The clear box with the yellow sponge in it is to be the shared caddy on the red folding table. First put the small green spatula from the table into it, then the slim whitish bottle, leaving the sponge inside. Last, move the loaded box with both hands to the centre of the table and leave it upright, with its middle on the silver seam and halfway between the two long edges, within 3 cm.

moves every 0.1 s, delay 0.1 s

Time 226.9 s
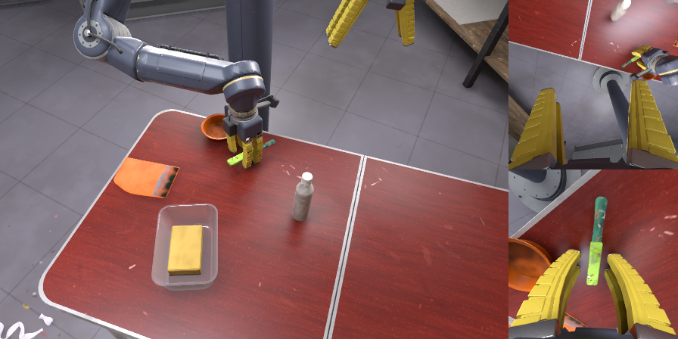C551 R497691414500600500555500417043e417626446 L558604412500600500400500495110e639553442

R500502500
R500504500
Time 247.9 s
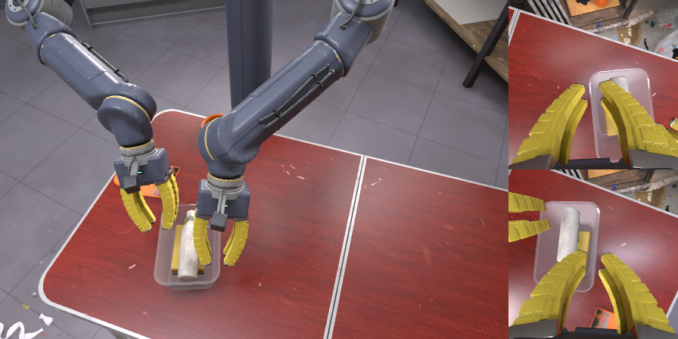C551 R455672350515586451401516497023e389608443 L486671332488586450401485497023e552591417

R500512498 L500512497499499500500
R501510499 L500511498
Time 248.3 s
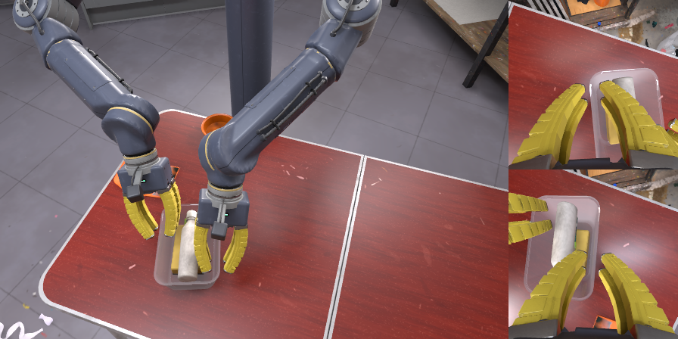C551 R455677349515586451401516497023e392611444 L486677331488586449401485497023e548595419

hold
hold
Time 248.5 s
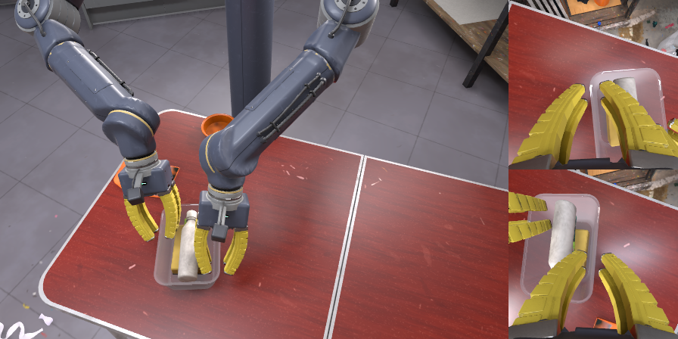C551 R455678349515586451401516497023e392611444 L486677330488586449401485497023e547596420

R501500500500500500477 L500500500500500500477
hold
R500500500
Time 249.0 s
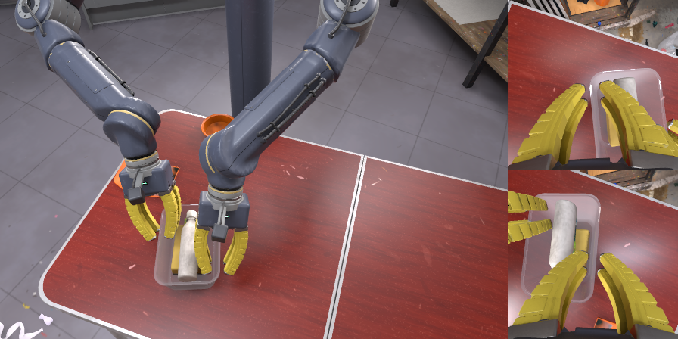C551 R455678349515586451401516497013e393612444 L486677330488586449401485497020e547596420

hold
hold
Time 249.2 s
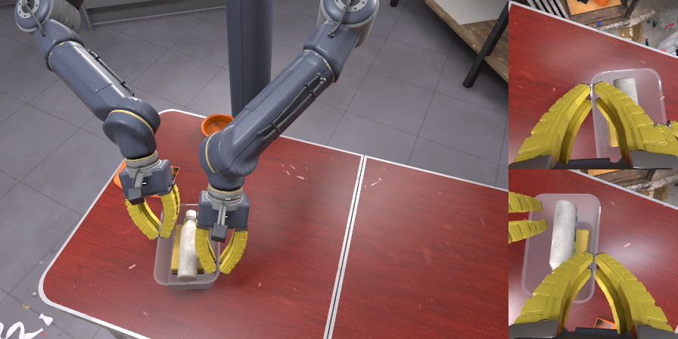C551 R455678349515586451401516497001e393612444 L486677330488586449401484497002e547596420

hold
hold
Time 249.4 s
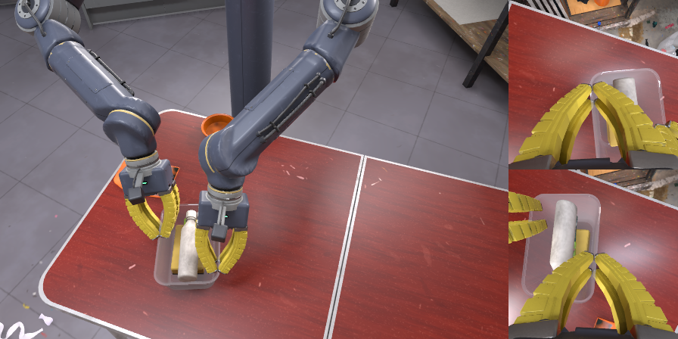C551 R455678349515586451401516497000e392612444 L486677330488586449401484496000e547596420

hold
R499493500 L500494500
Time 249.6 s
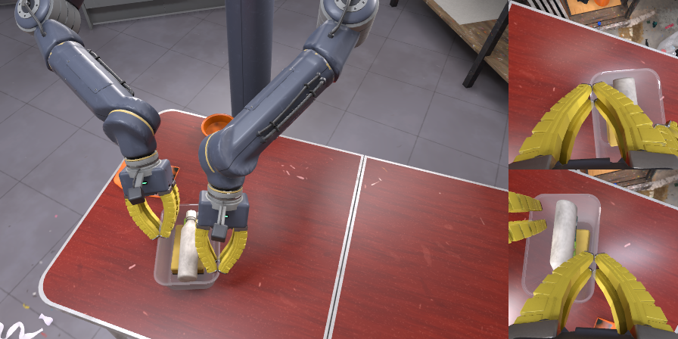C551 R455678349515586451401516497000e392612444 L486677330488586449401484496000e547595420

R500485500 L501486500
R506479499e497489494 L507479500
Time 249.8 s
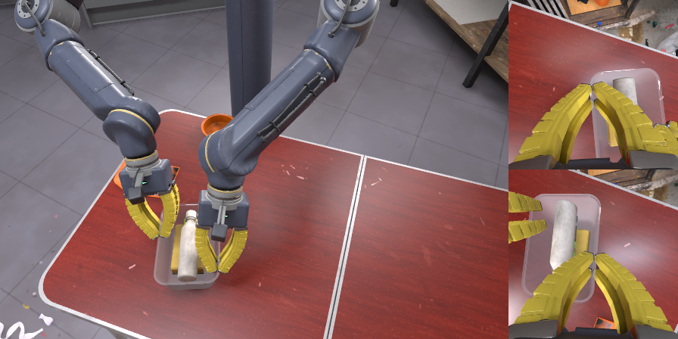C551 R455677349515586451401516497000e392611444 L486677330488585449401484496000e547595419

R513478500 L514478500
R524483500 L524484500
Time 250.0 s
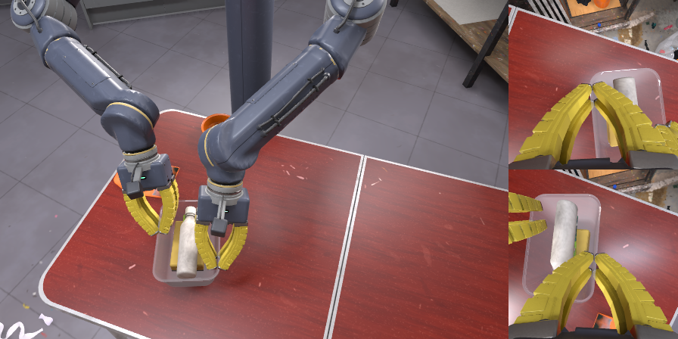C551 R456673349515586451401516497000e391609443 L487672330489585449401485496000e551592418

R534492500 L534492500
R540498500 L541498500
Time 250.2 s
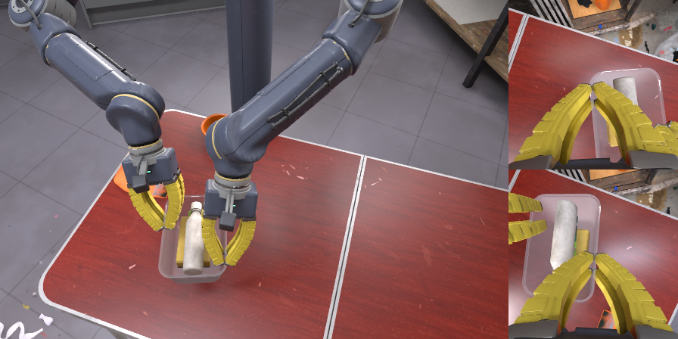C551 R461669349515586451401516497000e393608441 L491668331489585449401485496000e558590416

R541499501 L541499501e540501503
R540499501 L541500501
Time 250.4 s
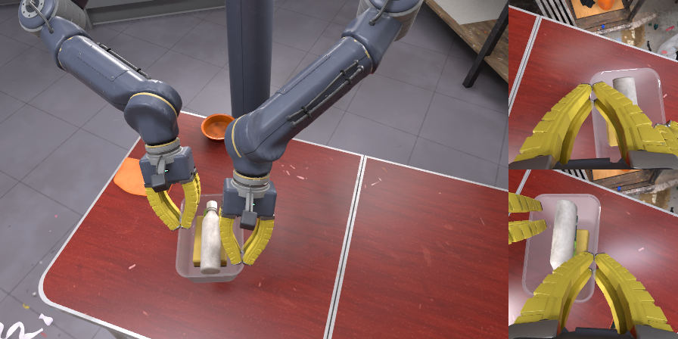C551 R470668349515586451401516497000e399609438 L500668331489585449401485496000e566589416

R541499501 L541501501
R541500501 L541500501
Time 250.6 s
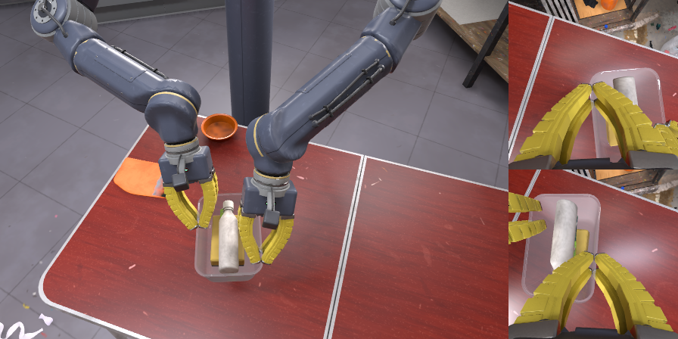C551 R478668350515586451401516497000e406610436 L509667331488585449401485497000e575589417

R541500501e532501491 L541500501
R541500501e532499491 L542500501
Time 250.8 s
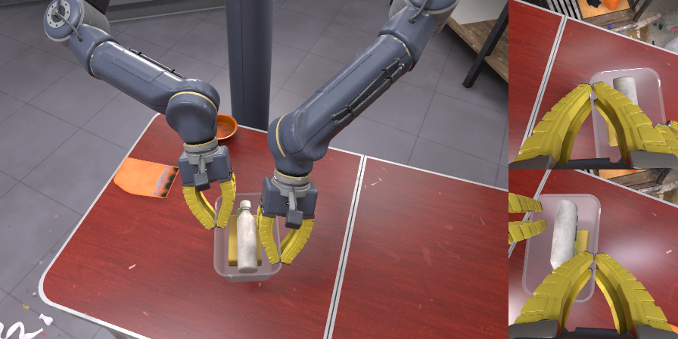C551 R487668350515586451401516497000e413611434 L518667331488585449401485497000e582589418

R541499501 L541500501
R540499501 L541500501
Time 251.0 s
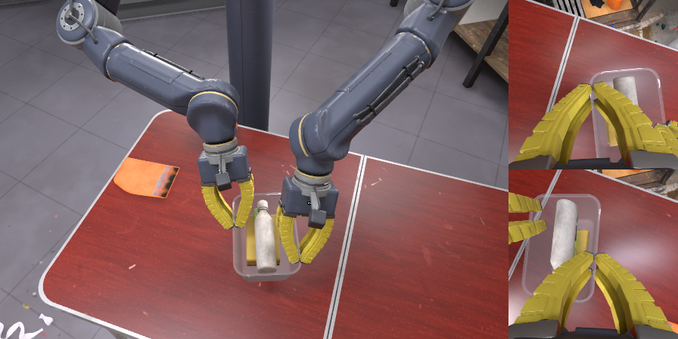C551 R496668350515586451401516497000e420611432 L527667331488585449401484497000e590588420

R540500501 L541500501
R541500501 L541500501
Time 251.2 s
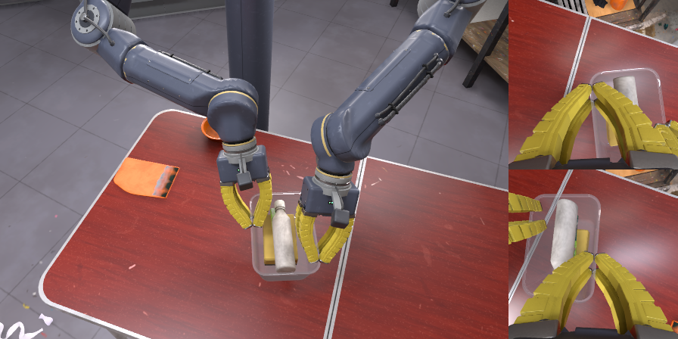C551 R505668350515586451401516497000e428611431 L536667331488586450401484497000e596587422

R541499502 L541501500
R540499502 L540500500
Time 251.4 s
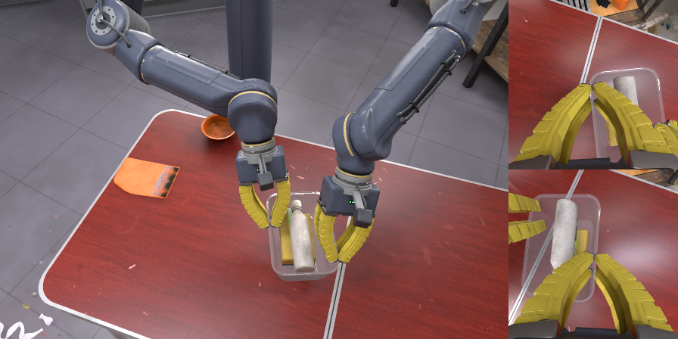C551 R514668350515586451401516497000e436611430 L545667332488586450401484497000e602586424

R539500501e537493497 L540500501
R537502501 L538502501
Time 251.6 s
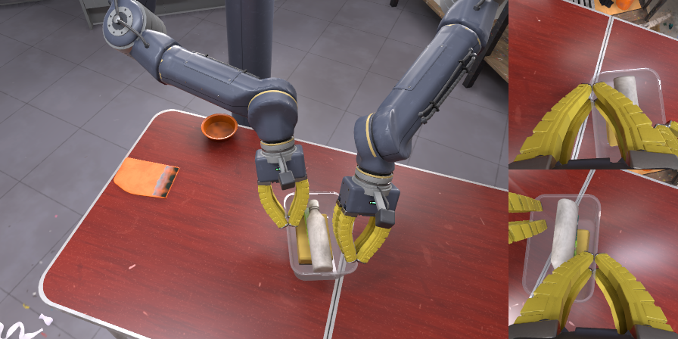C551 R523668350515586451401516497000e444611430 L553668332488586450401484497000e608586426

R532504501 L533505501
R523510501 L523510500
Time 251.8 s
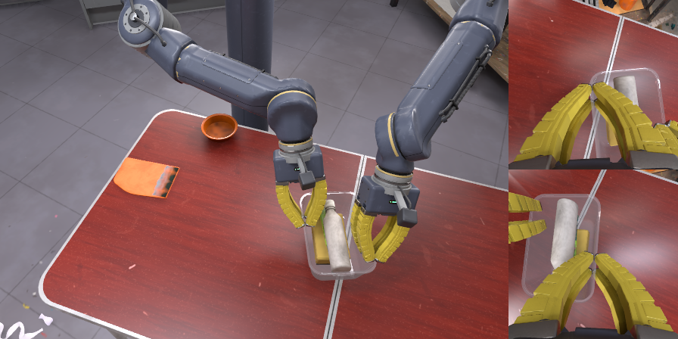C551 R531668351515586451401515497000e452609429 L562668332488586450401484497000e612585429

R514514500 L514514500
R506515500 L507515500
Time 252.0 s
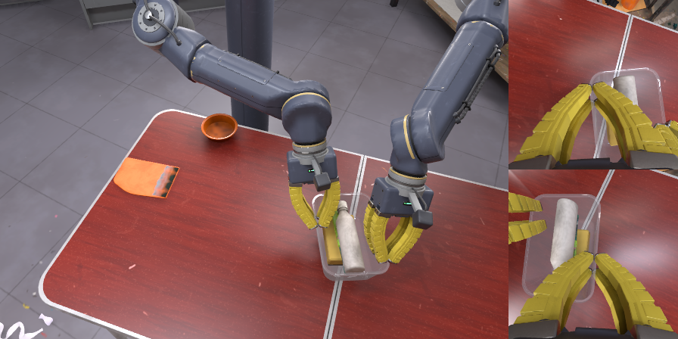C551 R537670351515586451401515497000e459609430 L567670332488586450401484497000e614586430

R502514501 L503514500
R500512501 L501512500
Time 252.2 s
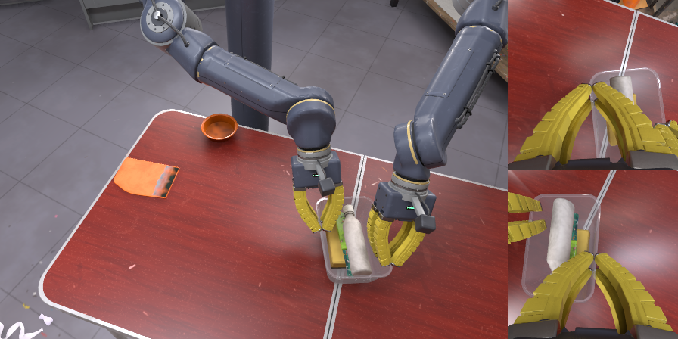C551 R538674351515586451401515497000e462609431 L569673332488586450401484497000e614588431

R499510500 L500510500
R499506500 L500506500
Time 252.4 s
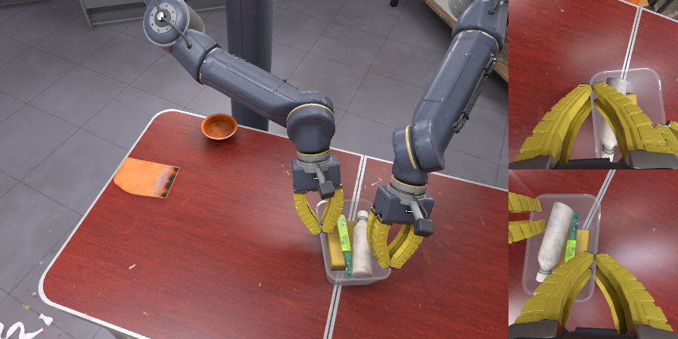C551 R539676351515586451401516497000e463610432 L569676332488586450401484497000e613589431

hold
hold
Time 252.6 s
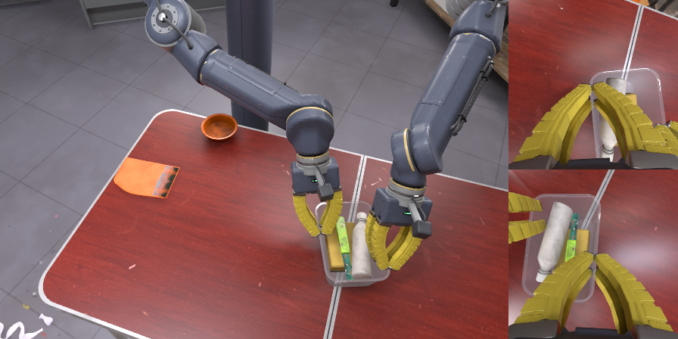C551 R539678351515586451401516497000e463610432 L569677332488585449401484496000e612590431

R500500500500500500516 L500501500500500500516
hold
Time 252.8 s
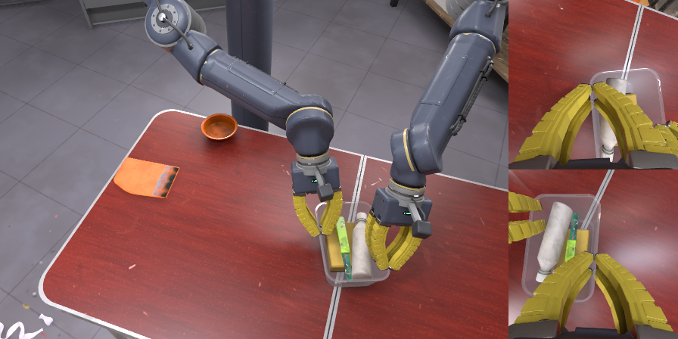C551 R539678351515586451401516497000e463610432 L569677332488585449401484496000e612590431

hold
L500501500
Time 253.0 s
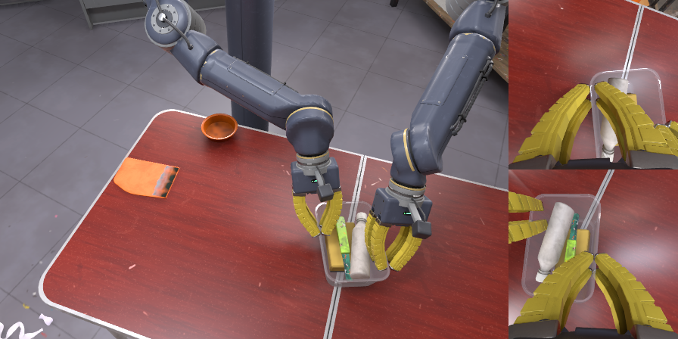C551 R539678351515586451401516497001e463610432 L569677332488585449401484496014e612590431

hold
hold
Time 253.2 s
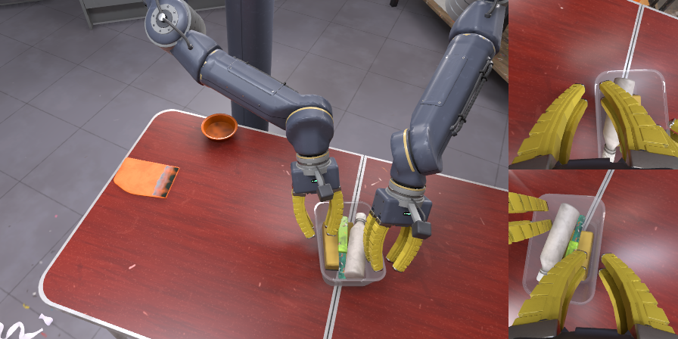C551 R538678351515586451401516497023e463610432 L569678332488585449401484496023e612590431

R500499500 L500498500
R499492502 L500491502e505498502
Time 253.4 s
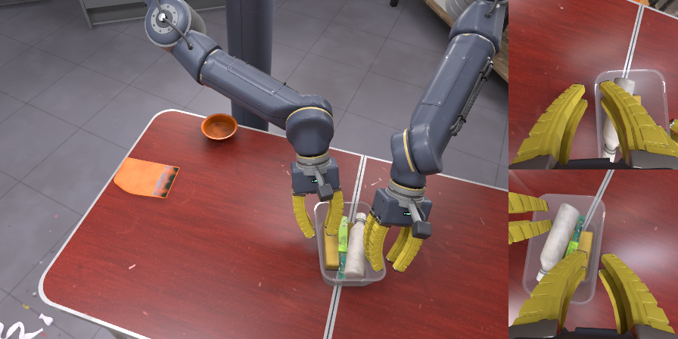C551 R539678351515586451401516497023e463610432 L569678332488585449401484496023e612590431

R498483503 L501483503
R498474505 L502475505
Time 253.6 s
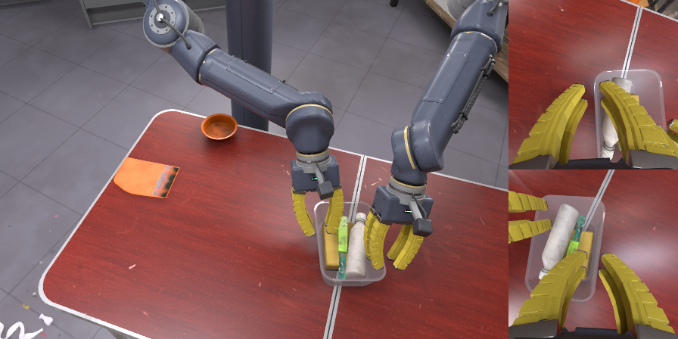C551 R538676351515586451401516497023e462610432 L569675333488585449401484496023e613590431

R498469507e485493492 L502469507
R497463510 L503462511
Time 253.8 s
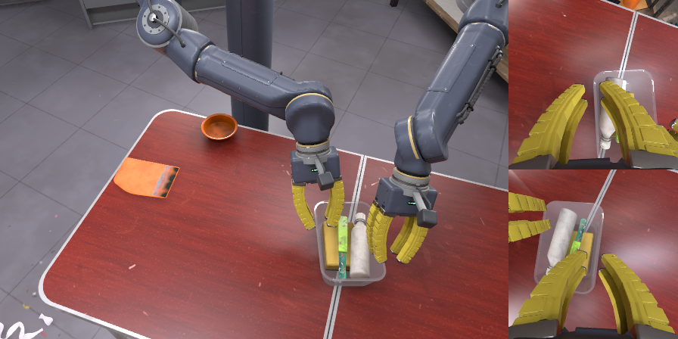C551 R538669353515586451401516497023e459610431 L569669334488585449401484496023e616587432

R496459512 L503459514
R496461514 L503460514
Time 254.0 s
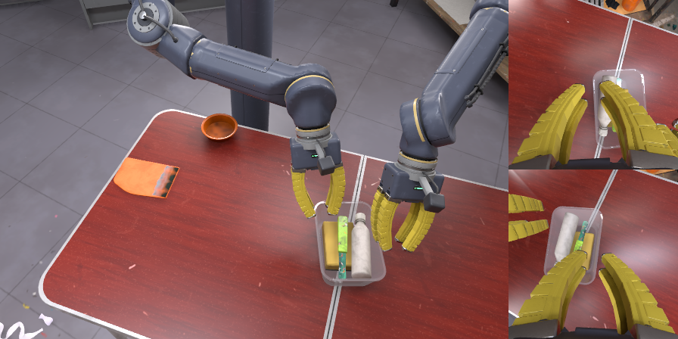C551 R537661355515585450401516496023e455608429 L570660336489585449401485496023e621582433

R497466512 L503466512
R497475509 L502475509
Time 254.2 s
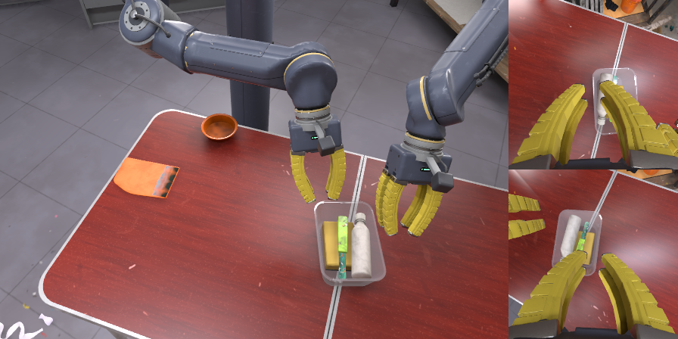C551 R536653358516585450401516496023e452608428 L571652339489585449401485496023e626577435

R498483506e495493495 L501484506
R500491503 L500492503
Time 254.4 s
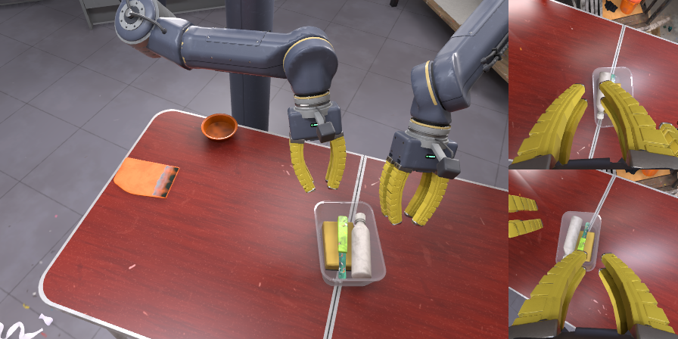C551 R535648360515585450401516497023e450607428 L571647341488585449401485496023e629573436

hold
L501500500
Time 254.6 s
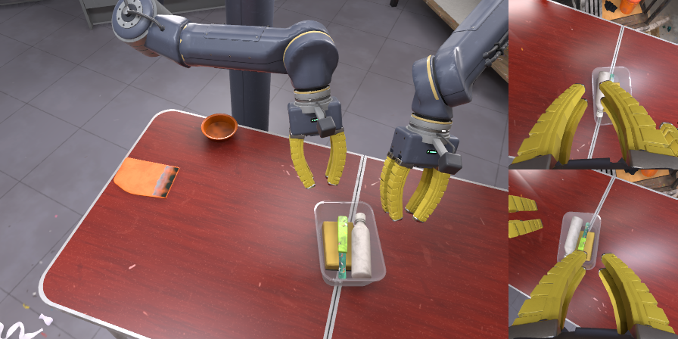C551 R536646360515586451401516497023e449605427 L571646342488585449401484497023e630572437

hold
hold
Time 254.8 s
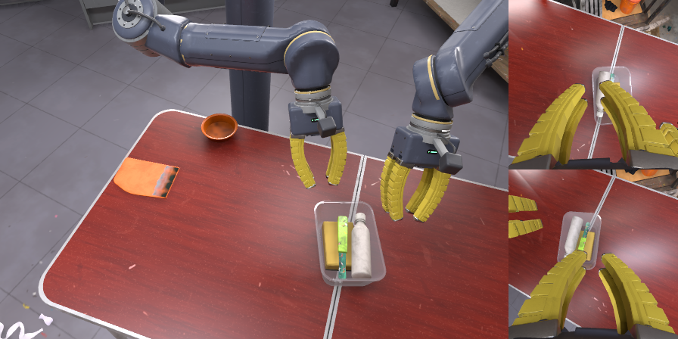C551 R536646360515586451401516497023e449605427 L571646342488585449401484497023e630572437

hold
hold
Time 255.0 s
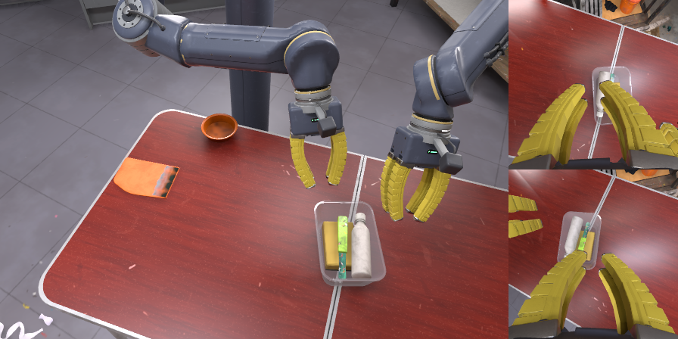C551 R536646360515586451401516497023e449605427 L571646342488585449401484497023e630572437

hold
hold
